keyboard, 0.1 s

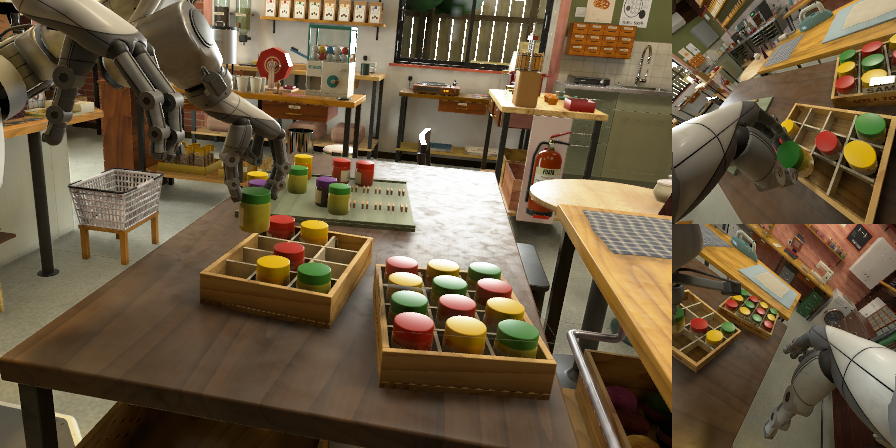R -212 112 561, 0 100 0, 98 0 -20, 104, tips 9 -10 133, 25 112 135, 6 113 135, -11 113 131. L -104 226 808, -1 100 1, -77 0 -64, 36, tips 14 -23 134, 25 -76 136, 6 -74 136, -11 -47 60. Base. Camera 365, 2 32 95, 100 -6 0

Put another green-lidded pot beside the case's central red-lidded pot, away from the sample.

L> a1 f2 s5 x15
